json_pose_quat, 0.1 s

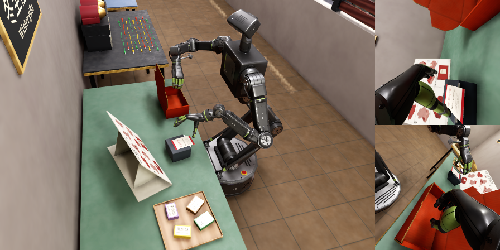R 383 -148 138, 14 0 -99, -6 100 -1, 30, tips 15 24 124, 21 69 125, 4 69 125, -13 70 122, -27 72 109. L 440 280 136, 56 26 -79, -71 65 -28, 96, tips 15 11 123, 21 -103 125, 3 -105 126, -13 -106 122, -28 -104 103. Base. Camera 724 1331 1198, -20 -70 -68, -97 24 3
{"right": {"position": [0.383, -0.148, 0.138], "rotation": [0.068, -0.029, 0.997, -0.004], "gripper": 0.030, "thumb": [0.015, 0.024, 0.124], "index": [0.021, 0.069, 0.125], "middle": [0.004, 0.069, 0.125], "ring": [-0.013, 0.070, 0.122], "little": [-0.027, 0.072, 0.109]}, "left": {"position": [0.440, 0.280, 0.136], "rotation": [0.325, -0.419, 0.848, -0.006], "gripper": 0.096, "thumb": [0.015, 0.011, 0.123], "index": [0.021, -0.103, 0.125], "middle": [0.003, -0.105, 0.126], "ring": [-0.013, -0.106, 0.122], "little": [-0.028, -0.104, 0.103]}, "base": [0.000, 0.000, 0.000]}

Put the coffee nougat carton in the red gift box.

{"right": {"index": [0.021, 0.070, 0.125], "middle": [0.004, 0.070, 0.125], "little": [-0.028, 0.072, 0.109]}, "left": {"position": [0.446, 0.331, 0.137], "rotation": [0.301, -0.491, 0.817, 0.007], "index": [0.021, -0.105, 0.125], "middle": [0.004, -0.105, 0.126], "ring": [-0.013, -0.105, 0.122], "little": [-0.028, -0.103, 0.103]}}
